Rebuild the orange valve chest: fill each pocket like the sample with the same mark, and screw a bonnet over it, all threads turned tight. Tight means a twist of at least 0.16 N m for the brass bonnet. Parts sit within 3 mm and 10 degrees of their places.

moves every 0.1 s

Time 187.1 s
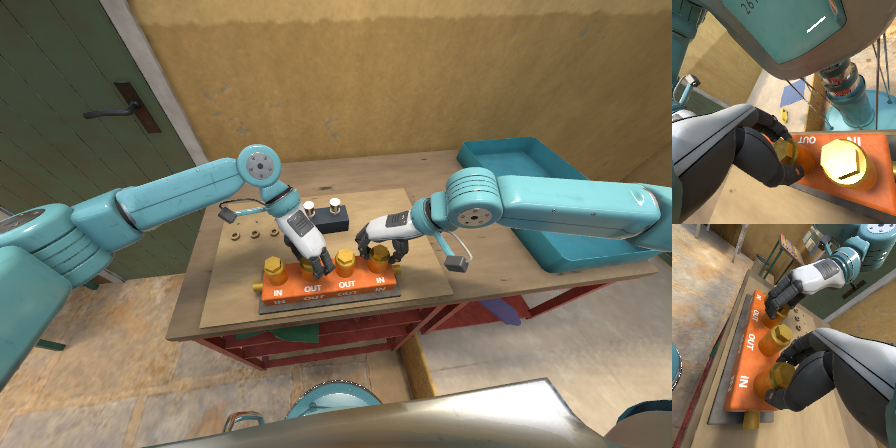C552 R525607312501600500409501541038t515520624i524573625m506573625e616552285 L487607307502600501429500570038t516480624i524428625m507427625e413560287 E492551

R500501500500549500500t501500500i500499500m500499500 L502500501500551500500t500499500i500501500m500501500
R500500500500532501500t501498500i500501500m500501500 L502500501500534500500t500501500i500499500m500499500
R501501500500494500500t501498500i500502500m500501500 L502500500500496500500t499502500i500498500m500498500
R501501500500463499500t501498500i500502500m500502500 L501500500500467501500t499502500i500498500m500497500e471503491
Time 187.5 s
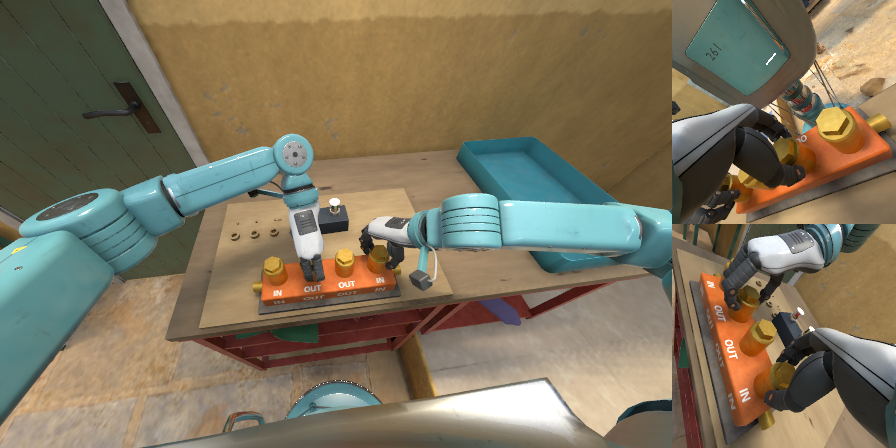C552 R524607312500600500429500571042t515518624i524575625m506575625e614557285 L487607307502600500461501592042t517482624i525426625m507426625e423559290 E492551

R500501500500454499500t500497500i500502500m500502500e507480499 L499500500500457500500t499502500i500498500m500497500
R500500500500454500500t500497500i499503500m500503500 L499499500500458500500t500503500i500497500m500497500
R500499501500455500500i499502500 L500499500500458500500t500502500
R500499501500455501500m500501500 L500500500499458499500i500498500
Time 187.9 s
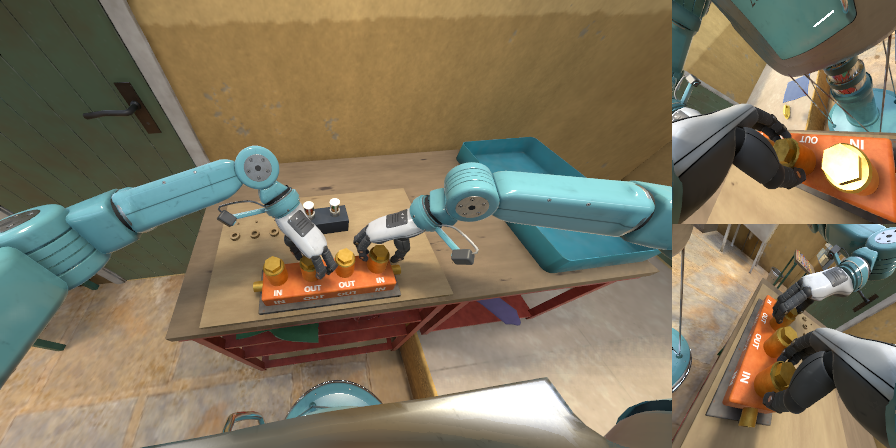C552 R525607313501600500401501512048t515515624i524578625m506578625e615551287 L487607307501600502415500552048t516485624i524423625m507422625e408560285 E492551

R500500500500453500500i500501500 L500500500500457499500t499500500m500499500
R499500499500449500500 L500500500500454500500i499499500
R499499499500447500500 L500500499500452500500
R499500500500447500500 L500500499499452499500
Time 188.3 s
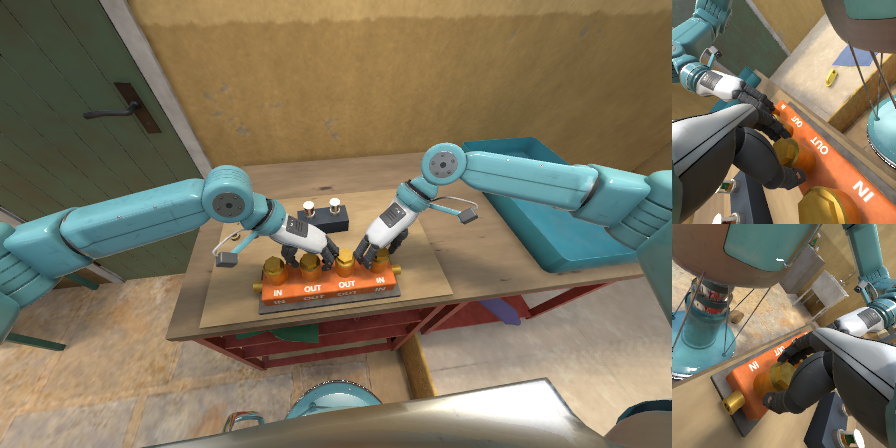C552 R525607312500600500417500444049t515515624i523579625m506579625e605553296 L487607307499600502401499489049t515485624i524422625m507421625e397560278 E492551

R500500500500447500500e459500526 L501500500500452499500
R500500500500446500500 L501500500500451500500
R500500500500446499500t500505500i500495500m500495500e457492521 L500500501500450499500t500495500i500505500m500505500
R500501500501446499500 L500499502501449499500
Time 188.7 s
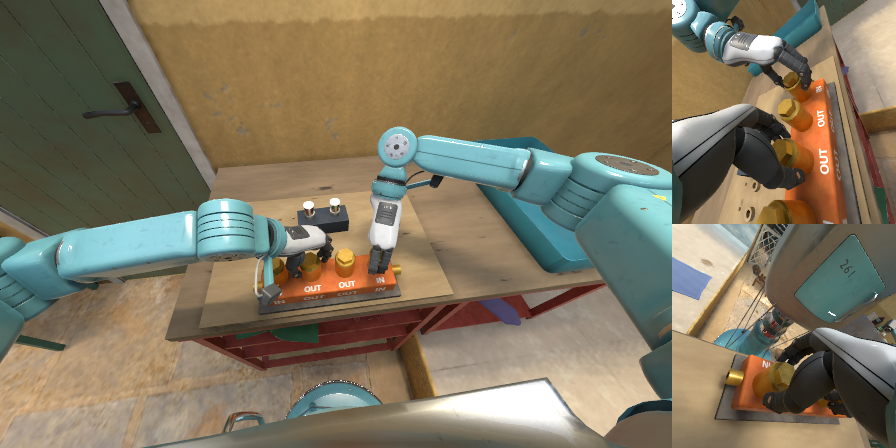C552 R524607312499600500480500402047t515516624i524578625m506577625e587553305 L487607307499600501431500427047t515484625i523423625m507422625e399565276 E492551

R500500500501446500500t500505500i500495500m500495500e461485515 L500499501501449500500t500495500i500505500m500505500
R500501499501446500500t500501500i500499500m500499500e463471513 L501500501500449500500i500501500m500501500e543519515
R500500500501465499500t500512498i500495499m500495498e475468509 L500500501500468500500t501485497i499506499m500507498
R500500500500504499500t501524495i499489498m500490497 L500500500500507501500t503473493i499512497m499512496
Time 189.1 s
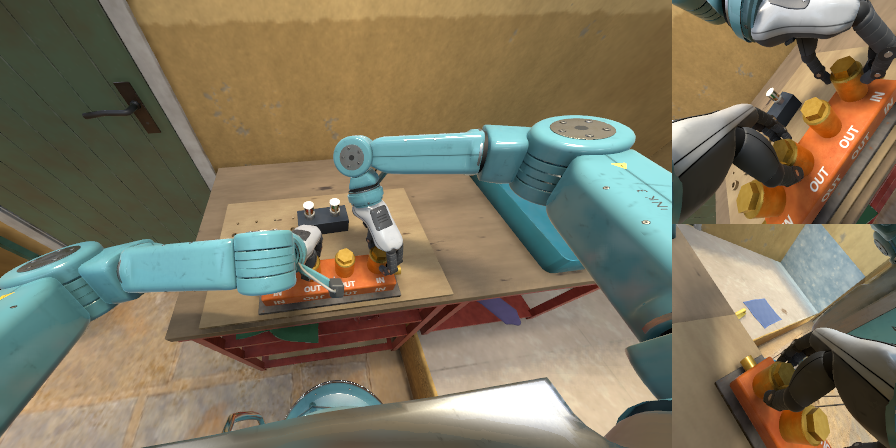C552 R524607312500600501547501412040t516519624i524574625m506573625e573543310 L487607307499600501488501401039t515480624i524427625m507426625e412573281 E492551

R501500500500536500500t502531491i499486497m500487496e521498496 L499501500500538501500t503470491i499514497m499514495
R501500500500548500500 L499500501500550501500t502469490i499516496m499516495
R500500499500550500500t503531490i498484496m499485495e536501489 L500500501500551500500
R500500499500550500500m499484495 L500500501500552500500
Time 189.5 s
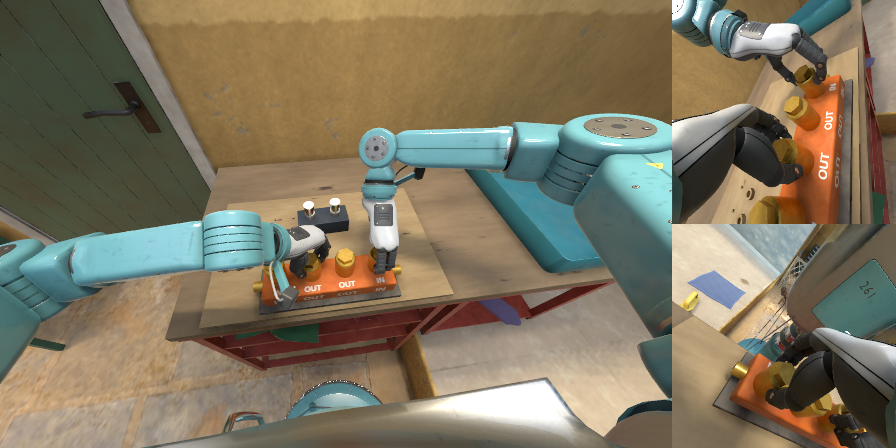C552 R525607313501600501490501401037t514521624i524572625m507573625e584543308 L487607307498600501433500426036t516479624i524428625m506427625e399565277 E492551

R500500499500549501500t504531490 L500500501500551499500
R500500499500547501500e539499482 L500500501500549499500e496476507
R500500500500546501500 L500500502500548499500
R500500500499546500500 L500500502500548499500
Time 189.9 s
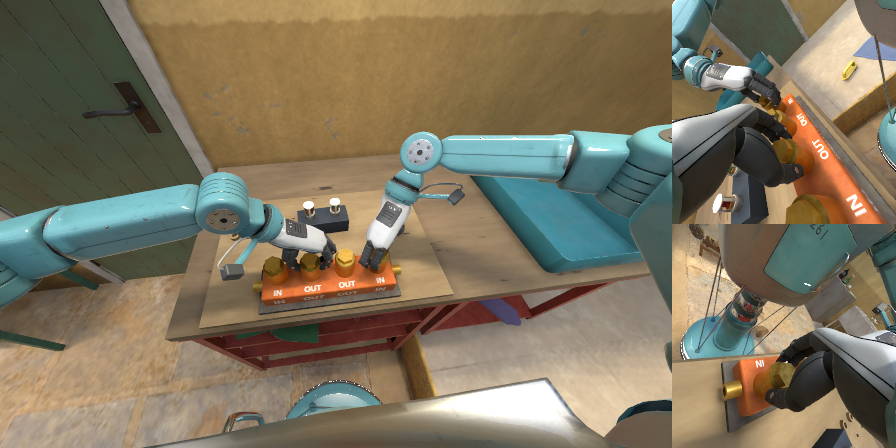C552 R525607312501600501429501430037t514520624i524572625m506572625e600542300 L487607307499600502401500488036t516479624i524428625m506427625e397556278 E492551

R501500500500546500500e532491478 L501500502500548499500
R500500500500545501500 L501500502500547499500
R500500500500544501500 L501500501500546500500
R500500501500541500500t508531490 L502500501500544500500t498470491
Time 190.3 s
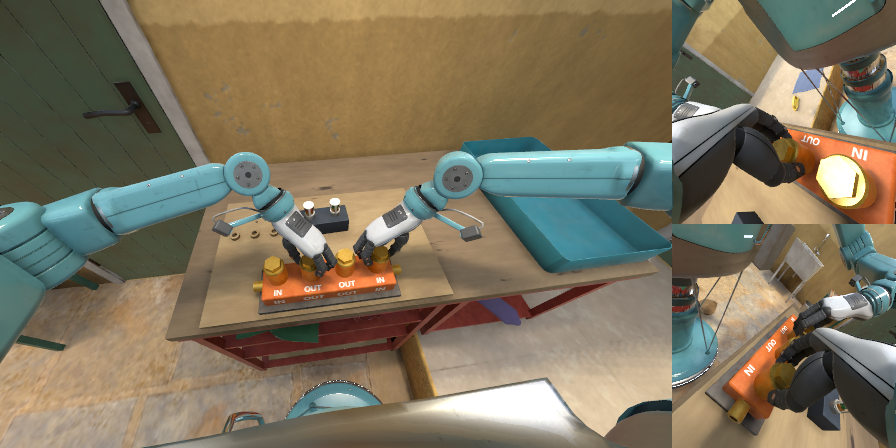C552 R525607312501600500401501488037t510521624i525571625m506573625e611539292 L487607307501600502415500553036t519479624i524428625m505428625e407557285 E492551

R500500501500538500500 L501500501499541500500
R500500501500534501500t512531491e509510490 L501500500499536499500t494469490m501513496
R500500501500522501500t516531491 L501500500500523499500
R501499501500510500500 Lt489470490
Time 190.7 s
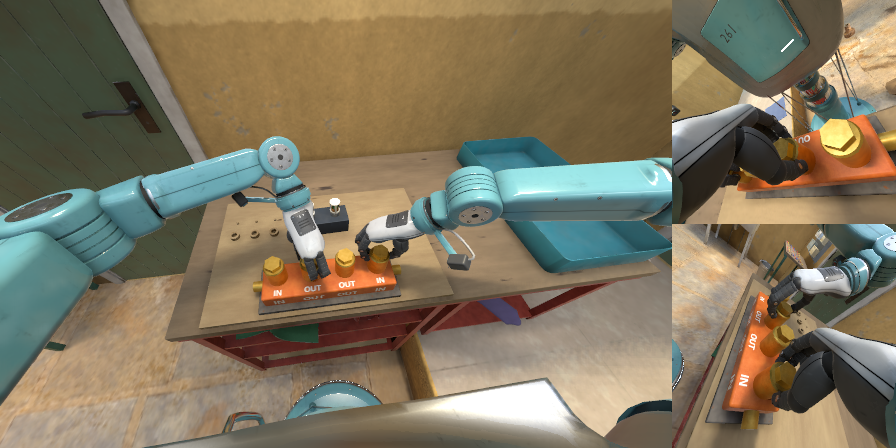C552 R524607312500600500405500531035t505522623i525571625m506572625e615541288 L487607307502600500448501585035t524478624i524428625m505429625e419557290 E492551

Rt520531490
Lt487470490
Rt518530491 Lt489471491i498515497m501512496
R500500499t511514498i498493499m499493498 Lt495486497i499507499m501506498
Rt500499500i500499500m500499500 Lt500501500i501500500m500500501
Rt500499500i500501500m500501500 Li500499500m500499500
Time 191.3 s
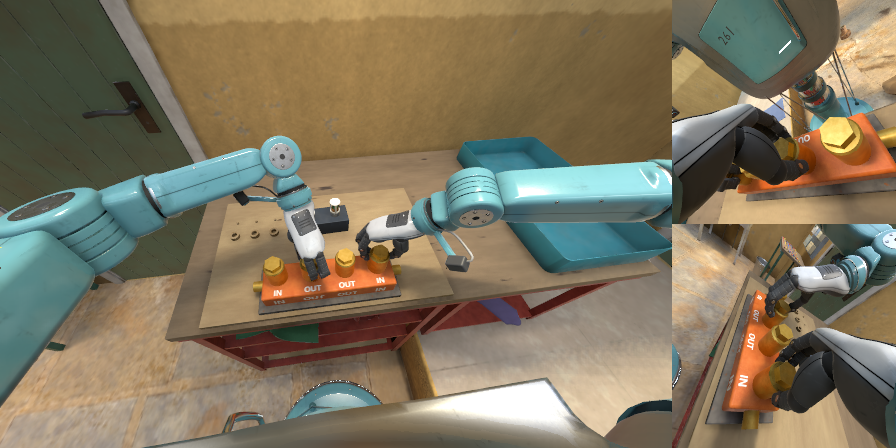C552 R524607312500600500405500532036t505521623i526572625m506573625e615541288 L487607307502600501449501586036t526479624i524427625m505429625e419557290 E492551

Rt501499500i500502500m500502500 Lt499501500i500499500m500498500
Rt501498500i500502500m500502500 Lt498501500i500498500m500498500
Rt501497500i500503500m500503500 Lt499503500i500497500m500497500
Rt505491501i499508500m500508500 Lt494508500i500493500m501493500
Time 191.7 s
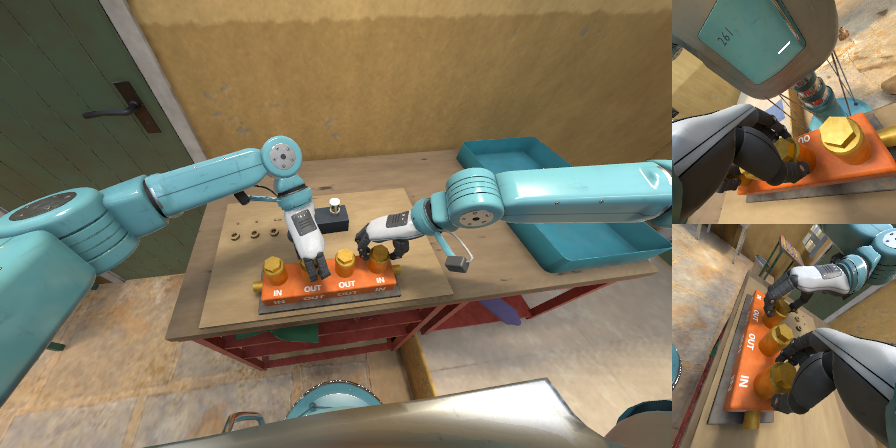C552 R525607312500600500406500533042t505519623i526575625m506576625e615541288 L487607307502600500450501587042t525482624i524425625m505426625e420557290 E492551

Rt507493501i498506500m500507500 Lt492507500i500495500m501494500
Rt507496501m500503500 Lt493504500m501496500
Rt505500500m500499500 Lt495500500
R500495500t503501500 L500496500
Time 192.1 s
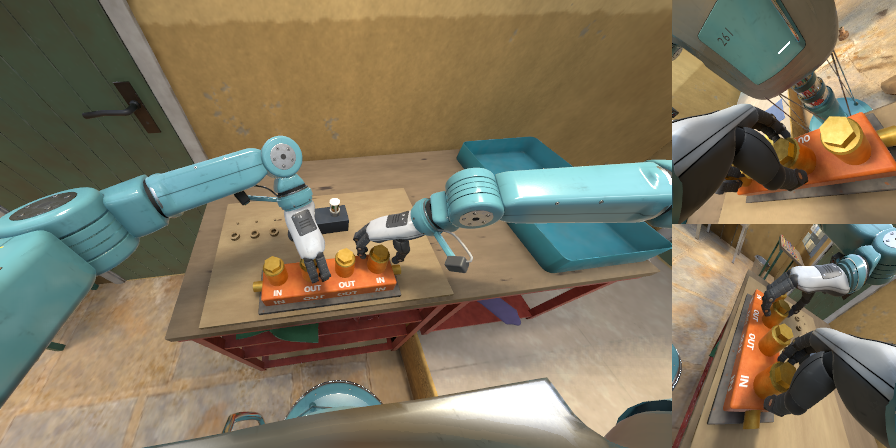C552 R525607312500600500406500534054t513512624i524580625m506581626e615541288 L487607307502600500450501587053t517488624i524420625m506420625e420557290 E492551

R500489500t502501500 L500489500
R501479500 L499479500e498486503
R502470500t501500500 L498469500
R508462499 L492463501
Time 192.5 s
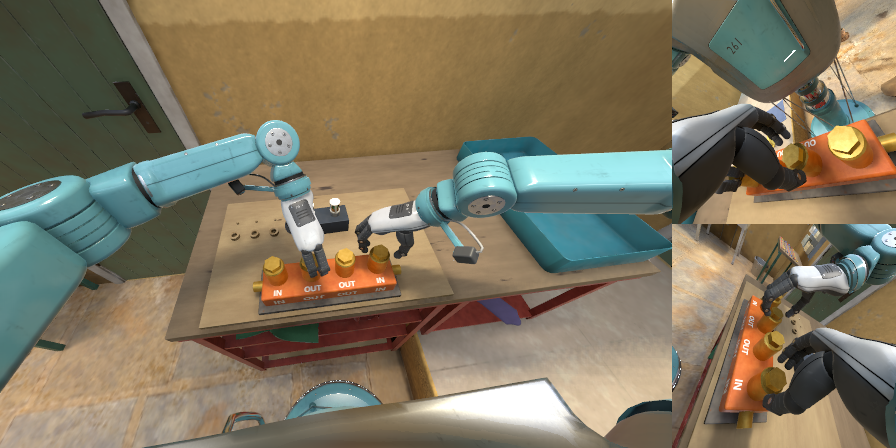C552 R525599312500600500406500534052t514513624i524580625m506580626e616537287 L487599307502600501450501587052t516487624i524420625m506420625e419552291 E492551

R516459498 L484460502
R521463497 L478463502
R523470497 L477470502
R519480498 L481480502
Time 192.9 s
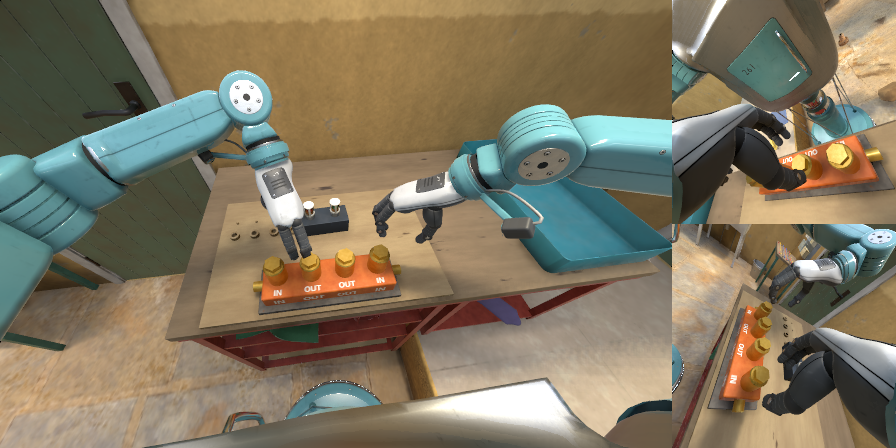C552 R533583311500600500406500534053t515513624i524580625m506580626e623533278 L479583308502600501450501587052t516487624i524420625m506420625e413545290 E492551

R513489499 L488489502
R507496500 L493495501e496492499
Le499495500
R500500500
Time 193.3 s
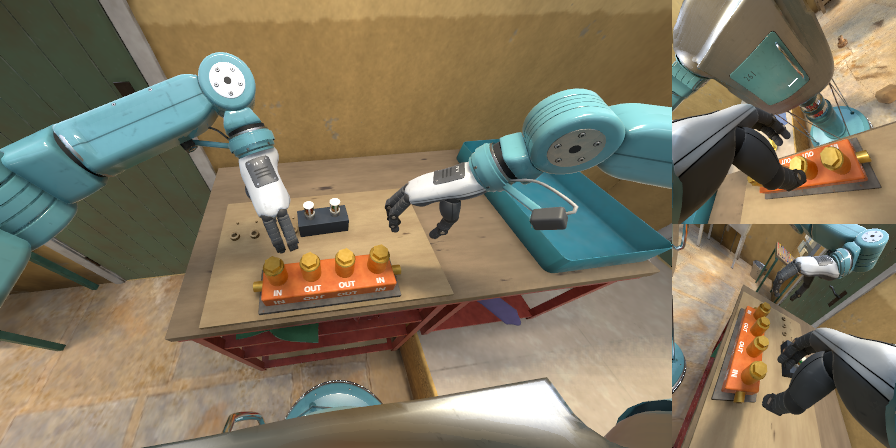C552 R537580311500600500406500534053t515513624i524580625m506580626e625533275 L475580309502600501450501587052t516487624i524420625m506420625e411543289 E492551

hold
hold
hold
hold
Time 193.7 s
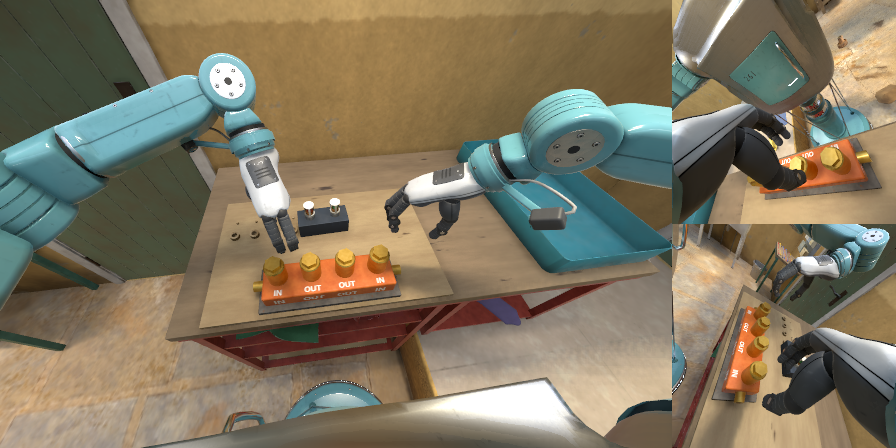C552 R536581311500600500406500534053t515513624i524580625m506580626e625533275 L475580309502600501450501587052t516487624i524420625m506420625e411543289 E492551

hold
hold
hold
hold
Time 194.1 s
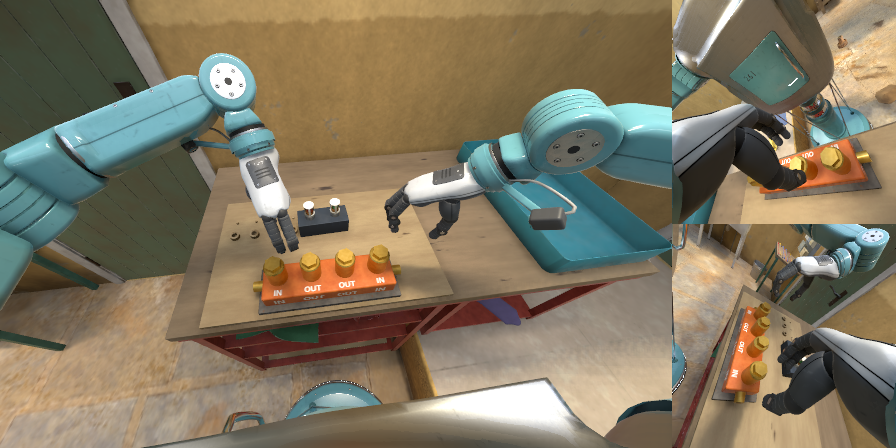C552 R536581311500600500406500534053t515513624i524580625m506580626e625532275 L475580309502600500450501587052t516487624i524420625m506420625e411543289 E492551

done
